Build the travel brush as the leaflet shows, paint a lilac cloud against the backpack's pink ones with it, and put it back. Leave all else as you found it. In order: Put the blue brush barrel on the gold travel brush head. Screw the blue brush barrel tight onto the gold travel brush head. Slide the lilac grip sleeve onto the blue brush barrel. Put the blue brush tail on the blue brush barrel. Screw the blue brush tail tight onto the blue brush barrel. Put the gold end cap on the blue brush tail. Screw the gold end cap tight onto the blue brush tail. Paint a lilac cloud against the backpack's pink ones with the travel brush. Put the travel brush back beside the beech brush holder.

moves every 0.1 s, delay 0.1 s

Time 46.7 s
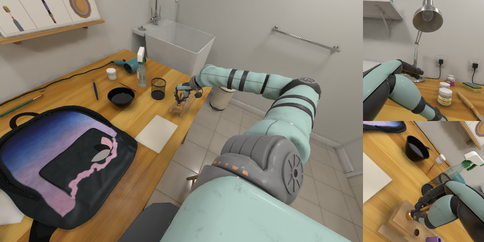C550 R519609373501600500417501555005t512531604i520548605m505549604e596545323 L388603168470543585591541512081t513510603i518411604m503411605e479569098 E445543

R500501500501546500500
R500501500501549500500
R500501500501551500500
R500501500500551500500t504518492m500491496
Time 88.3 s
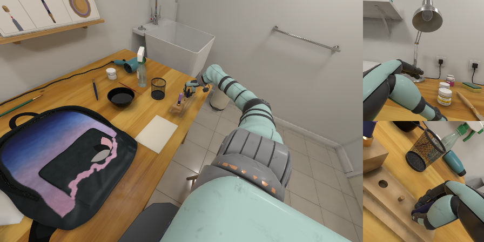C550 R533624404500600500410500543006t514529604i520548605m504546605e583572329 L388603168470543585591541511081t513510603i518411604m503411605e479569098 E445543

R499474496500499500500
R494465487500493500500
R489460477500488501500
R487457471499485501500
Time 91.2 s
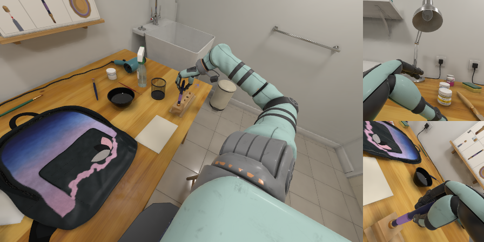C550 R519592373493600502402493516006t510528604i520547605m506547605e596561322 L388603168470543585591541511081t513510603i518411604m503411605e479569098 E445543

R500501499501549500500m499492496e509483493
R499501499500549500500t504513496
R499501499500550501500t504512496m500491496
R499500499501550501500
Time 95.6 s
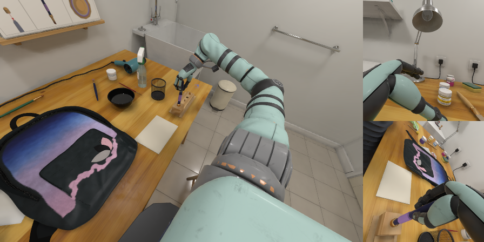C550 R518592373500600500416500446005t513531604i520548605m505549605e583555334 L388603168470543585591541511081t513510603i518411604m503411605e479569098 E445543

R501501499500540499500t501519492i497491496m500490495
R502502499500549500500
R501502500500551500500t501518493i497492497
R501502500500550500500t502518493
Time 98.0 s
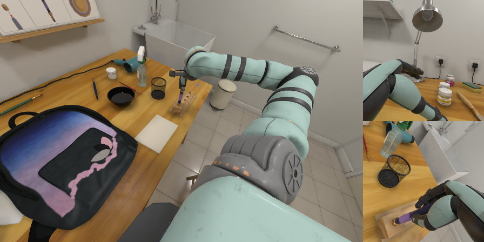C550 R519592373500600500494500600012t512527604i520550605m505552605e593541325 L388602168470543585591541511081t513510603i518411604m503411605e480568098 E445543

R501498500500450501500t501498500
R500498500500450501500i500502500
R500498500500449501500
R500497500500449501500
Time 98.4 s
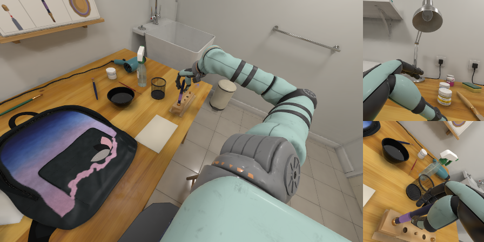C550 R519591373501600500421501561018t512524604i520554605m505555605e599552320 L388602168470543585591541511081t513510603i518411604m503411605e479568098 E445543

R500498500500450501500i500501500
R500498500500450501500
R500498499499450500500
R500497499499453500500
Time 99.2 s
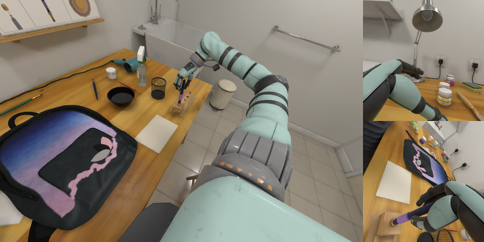C550 R519591373499600500416499446019t513524604i520555605m505555605e584551333 L388602168470543585591541511081t513510603i518411604m503411605e480568098 E445543

hold
hold
hold
R501499499t500504500i500496500m500496500
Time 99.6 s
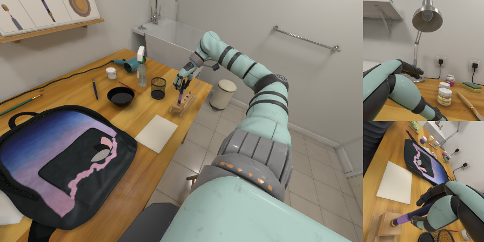C550 R519591373500600500416500446019t513524604i520555605m505555605e583551333 L388602168470543585591541511081t513510603i518411604m503411605e480568098 E445543

hold
Rm500496500
Rt500503500i500496500m500496500
Rt500503500i500496500m500496500
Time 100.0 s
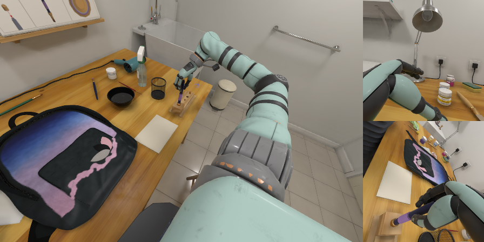C550 R519591373500600500416500446013t513527604i520552605m505552605e583551333 L388602168470543585591541511081t513510603i518411604m503411605e480568098 E445543

Ri500496500m500496500
Rt500503499i499499499m500499499
Rt501513495i499496498m499495497
R500500500t503521491i498492496m499492495
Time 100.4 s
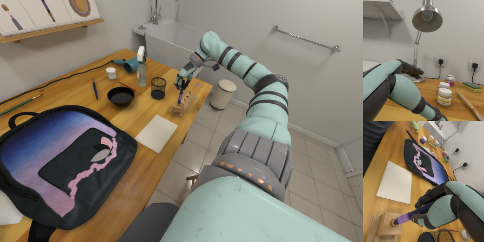C550 R519591373500600500416500446009t513527604i520549605m505549605e583551333 L388602168470543585591541511081t513510603i518411604m503411605e480568098 E445543

R500501500t503522491i498490496m499491495
R501501499500511500500m500490495
R501501498500532500500t502519492
R502502499500546500500
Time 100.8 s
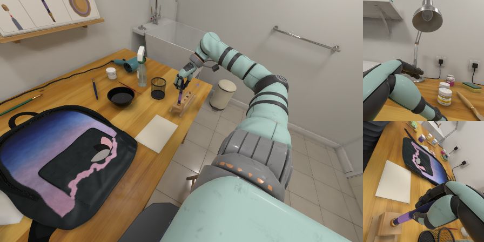C550 R518592373500600500412500452005t513531603i520549604m505549604e585551333 L388602168470543585591541511081t513510603i518411604m503411605e480568098 E445543

R502502500500550500500
R501502500501550500500
R501502499501550500500e520493481
R501502499500550501500
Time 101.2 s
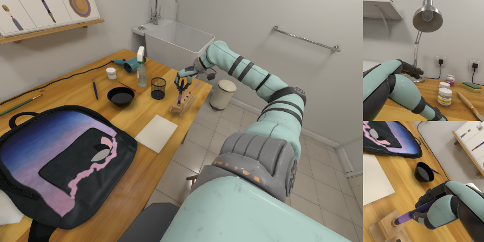C550 R518592373501600500401501513005t513531603i520549604m505549604e596553324 L388602168470543585591541511081t513510603i518411604m503411605e479568098 E445543

R501502500500550501500
R500502500500550500500
R500502500500551500500
R500502500501551500500
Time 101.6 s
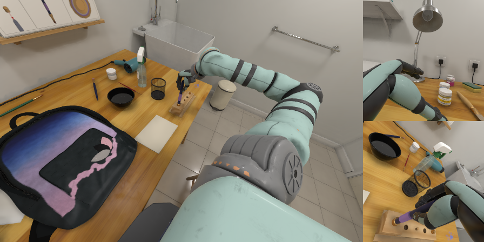C550 R518592374500600499445501584005t513531603i520549604m506549604e597545322 L388603168470543585591541512081t513510603i518411604m503411605e479569098 E445543

R500502500501550499500
R500502500501539499500
R500502500501519500500
R501501500500505500500
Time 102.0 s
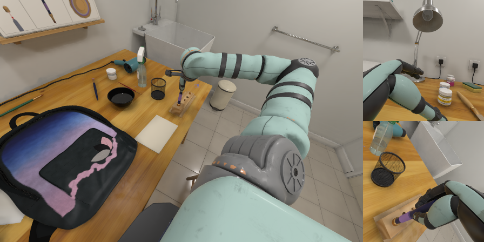C550 R518592373500600500512500599005t513531603i520549604m506549604e587534329 L388603168470543585591541512081t513510603i518411604m503411605e480569098 E445543

hold
hold
Rt501510496i499495498m499495498
Rt499500500i500499500m500499500
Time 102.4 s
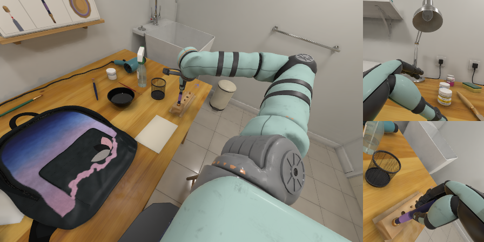C550 R518592373499600501516500599005t513531603i520549604m505549604e585533330 L388603168470543585591541512081t513510603i518411604m503411605e479569098 E445543

R501500500t500499500i500501500m500501500
R501499500499497500500t500499500i500502500m501502500
R501499499499479500500t500499500i500503500m500503500
R501499499500459500500t500498500i500503500m500503500
R502498499501451500500t500497500m500503500
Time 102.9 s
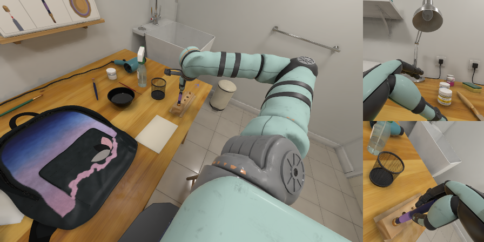C550 R518592373500600499503501600010t513529603i521551605m506551604e589536328 L388603168470543585591541511081t513510603i518411604m503411605e480569098 E445543

R502498499500450500500t500498500
R501498500500450501500t500498500
R500498501500450501500t500498501i500501501m500501501
R500497500500450501500t500498501m500501501
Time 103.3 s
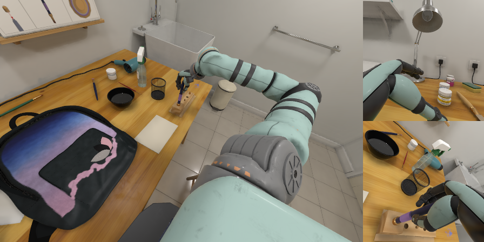C550 R518592373501600499441501581014t513526604i520553605m505553604e598548321 L388603168470543585591541511081t513510603i518411604m503411605e479569098 E445543

R501497500500449501500t500498501m500501501
R501498500500449501500i499501500m500501500
R500498500500450501500
R499498499500450500500
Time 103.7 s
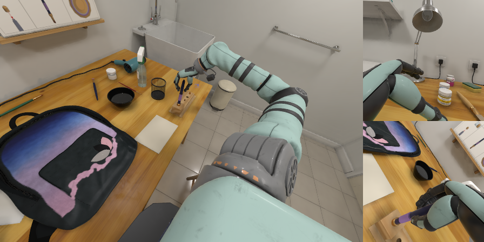C550 R518592373501600500400501507018t512524605i520554606m506555605e594553325 L388603168470543585591541511081t513510603i518411604m503411605e479569098 E445543

R500497499500453500500
R501497500500471500500
hold
R501497498500499500500
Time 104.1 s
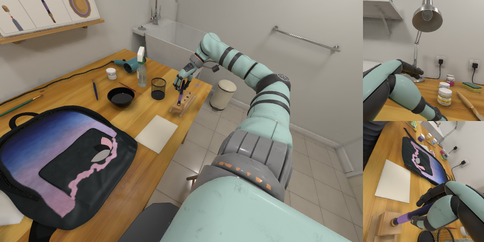C550 R518592373500600500415500447019t512524605i520555605m506555605e584550333 L388603168470543585591541511081t513510603i518411604m503411605e480569098 E445543

hold
Rt500504500i500497500m500498500
Rt500506500i500495500m500495500
Ri500494500
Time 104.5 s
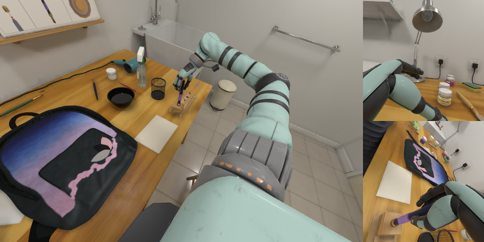C550 R518592373500600500416500446018t512524605i520555606m505555605e583549333 L388603168470543585591541511081t513510603i518411604m503411605e479569098 E445543

Rt500505500i500494500m500495500
Rt500501500i500499500m500499500
Rt501510496i500496498m500496498
Rt502519492i499493496m499493496
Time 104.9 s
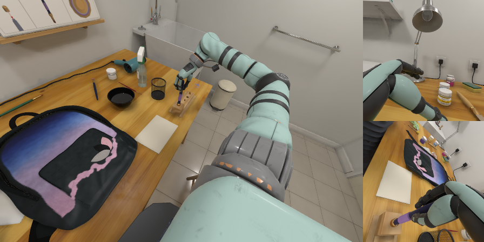C550 R518592373500600500416500446009t512528605i520549606m506551606e583549333 L388603168470543585591541511081t513510603i518411604m503411605e479569098 E445543

Rt502520491i498491496m499492495
Rt502520491i498491496m499490495
R501500499t502520491i498490496
R501501499500503500500t501513495i499493498m500492497
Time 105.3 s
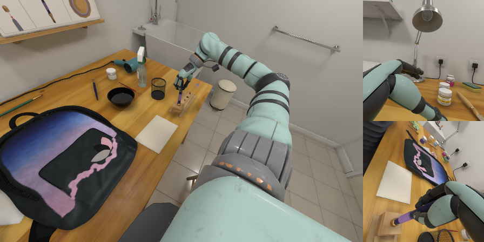C550 R518592373500600500416500446005t513532603i520549605m505551604e583549333 L388603168470543585591541511081t513510603i518411604m503411605e479569098 E445543

R500501499500521500500
R500501499500540500500t501515494i498492497m500491496
R502501499500549500500t502518493i498491497m500490496
R502501500500551500500t502520491i498490496m500489495
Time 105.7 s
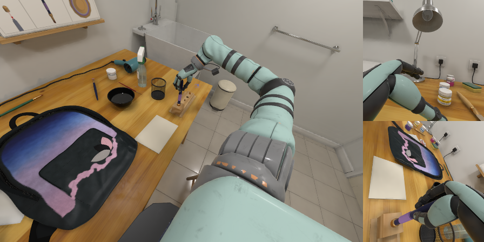C550 R518592373500600500406500466005t513532604i520548605m505551605e589552329 L388603168470543585591541511081t513510603i518411604m503411605e480569098 E445543

R501501500500550500500t503520491i498491496
R500501500500550501500m499489495
R500501499501550501500
R500501499501550500500
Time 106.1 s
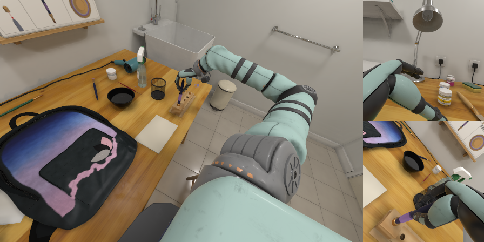C550 R518592374501600499413501549005t512531604i520547604m506551605e598548321 L388603168470543585591541512081t513510603i518411604m503411605e479569098 E445543

R500501500500551500500
R500502500500551500500
R500502500501550500500e472483521
R500501500501547500500
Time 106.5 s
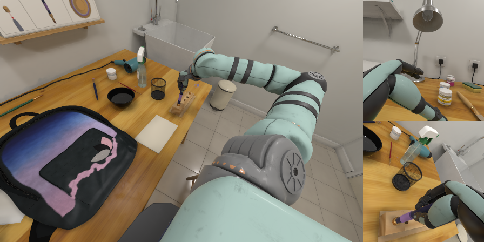C550 R518592373500600499462501593005t512532603i519547604m505551605e594539324 L388603168470543585591541512081t513510603i518411604m503411605e479569098 E445543

R501501501501529500500
R501501500500510499500
hold
hold
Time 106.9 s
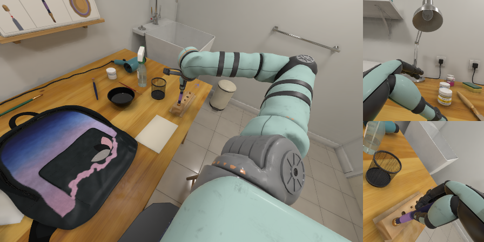C550 R519592373500600501515500599004t512532603i519547604m505551605e586534330 L388603168470543585591541511081t513510603i518411604m503411605e480568098 E445543

Rt503515494i499495498m500490496
R501500500t501505499i500498500m500497499
R501499500t500499500i500501500m500501500
R501499499500497500500t500499500i500501500
R501499499500479500500t500499500i500502500m500502500
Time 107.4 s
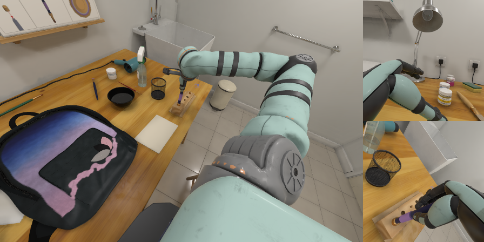C550 R518592373500600500516500599006t512531604i520548605m505552605e586533330 L388603168470543585591541511081t513510603i518411604m503411605e480568098 E445543

R501498499500460500500t500498500i500502500m500502500
R502498499500452501500t500497500i500503500m500503500
R501498500500450501500m500503500
R501498500500449501500t500497500m500501500
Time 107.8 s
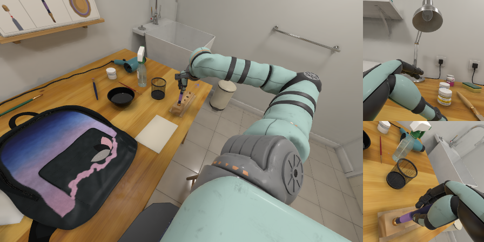C550 R519592373501600500476500597011t512529604i520550604m505554605e596543323 L388602168470543585591541511081t513510603i518411604m503411605e480568098 E445543

R500498500500449500500t501497500i500502500m500499500
R500498500500450501500i500502501
R500498500500450501500t501498501i500503501
R500497500500449501500
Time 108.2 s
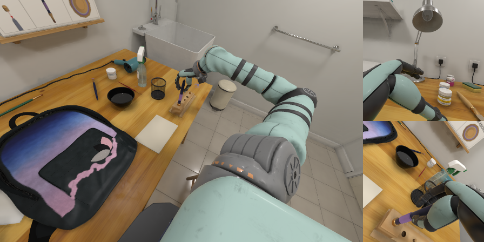C550 R519592373501600500410501544016t512525604i520553605m505555605e598552321 L388602168470543585591541511081t513510603i518411604m503411605e479568098 E445543

R500497500499449501500m501500500
R500498500499450500500
R500497500500453500500
R500496500500471501500
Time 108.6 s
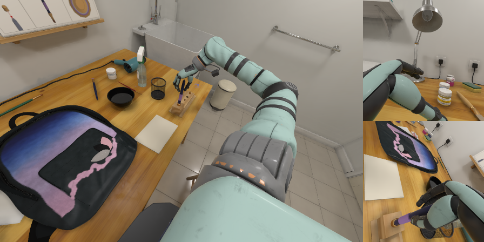C550 R518592373500600500405500469018t513524605i520555605m506555605e588552330 L388602168470543585591541511081t513510603i518411604m503411605e479568098 E445543

hold
hold
hold
hold
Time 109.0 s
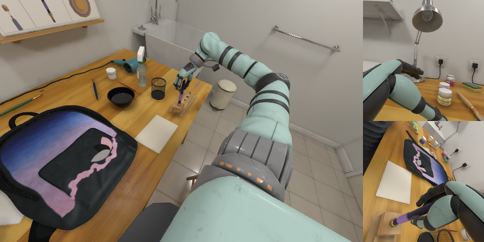C550 R518591373499600500416499446018t513524605i520555605m506555605e583549333 L388602168470543585591541511081t513510603i518411604m503411605e480568098 E445543

hold
R500499499
hold
hold
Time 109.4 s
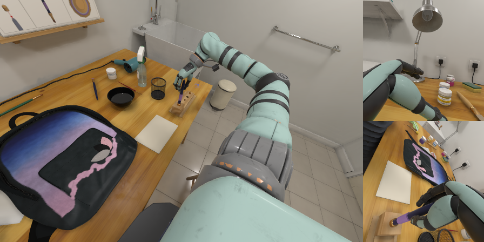C550 R518592373500600500416500446018t513524605i520555605m506555605e583549333 L388602168470543585591541511081t513510603i518411604m503411605e480568098 E445543

R501499499t500504500i500497500m500498500
Rt500506500i500495500m500495500
Rt500506500i500495500
Rt500505500i500494500m500495500
Rt500505498i500497499m499499499
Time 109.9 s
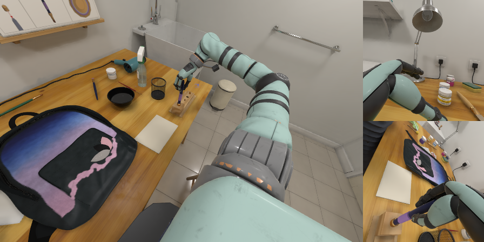C550 R518592373500600500416499446010t513528605i520551606m506551605e583549333 L388602168470543585591541511081t513510603i518411604m503411605e480568098 E445543

Rt501514495i499494498m499495498
Rt503521491i498491496m499493496
Rt503519492
Rt503519492i498489495m500492496
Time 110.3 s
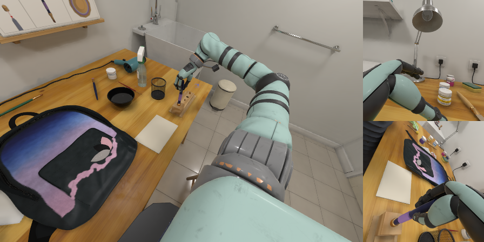C550 R518592373500600500416500446007t512531604i520550606m505549605e583549333 L388602168470543585591541511081t513510603i518411604m503411605e480568098 E445543

R501500499t503520491i498487495m500491496
R501501499500503500500t503521491
R500501499500521499500
R500501499500540499500
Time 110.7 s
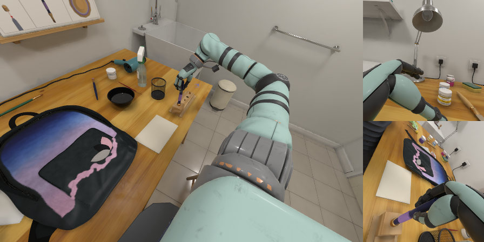C550 R518592373499600500415499447005t512532604i521550605m505549604e584550333 L388602168470543585591541511081t513510603i518411604m503411605e480568098 E445543

R502501499501548500500t504520491
R502501499501550500500
R501501500500551501500t505518492i497489496
R500501500500550501500t506518493e514489486
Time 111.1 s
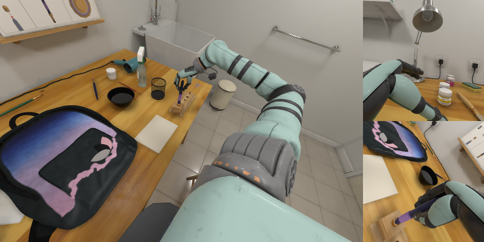C550 R518592373501600500401501513004t511532604i521549605m506549604e595552324 L388602168470543585591541511081t513510603i518411604m503411605e479569098 E445543

R500501499500550500500t506517493m499492496
R500502499501550500500
R500502500501550500500
R500501500500551500500
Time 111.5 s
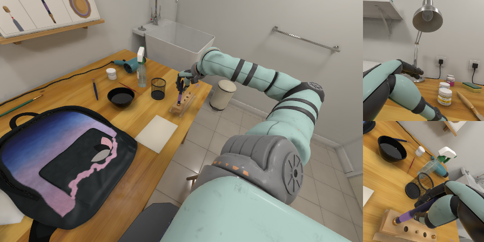C550 R518593373501600499430501572004t511532604i522549605m505549604e598545321 L388603168470543585591541512081t513510603i518411604m503411605e479569098 E445543

R500502500500551500500
R500502500501547500500e469479521
R500501500501529500500
R500501501501510499500t506517493i496488495m500495498
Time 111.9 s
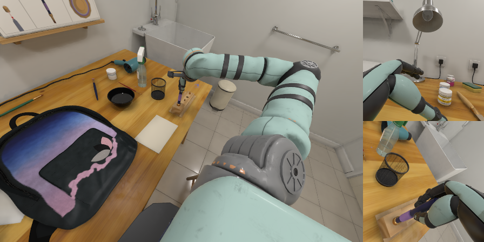C550 R518593373499600499499501600003t511532603i522549605m505547604e588535329 L388603168470543585591541512081t513510603i518411604m503411605e479569098 E445543

R501501500500502499500
hold
Rt505513495i497490496m500496498
Rt501504499i499496499m500499500
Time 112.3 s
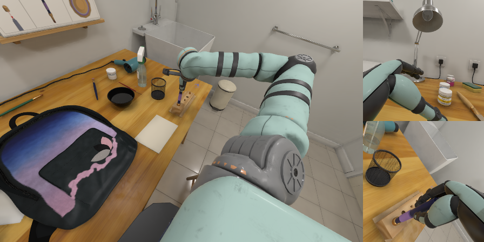C550 R518593373500600500516500599004t512533603i521550605m505547604e585534330 L388603168470543585591541512081t513510603i518411604m503411605e479569098 E445543

R501500500t500499500i501500500m500501500
R501499500i500501500m500502500
R501498500500497500500t500498500i500502500m500502500
R501498500500479500500t500498500i500502500m500503500
